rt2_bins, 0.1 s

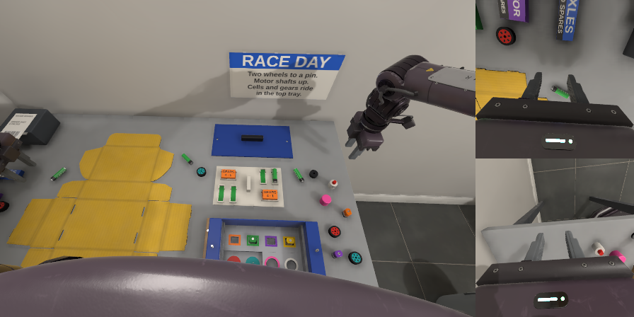R 573 -306 62, 1 0 -100, -100 -8 -1, 38. L 374 696 57, 0 0 -100, 100 9 0, 46. Base. Head 7 57. Camera 125 10 640, 54 6 -84, 12 -99 0

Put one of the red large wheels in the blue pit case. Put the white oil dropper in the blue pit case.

0 129 128 127 128 128 128 166 129 128 128 128 128 128 149 125 130 128 128 128
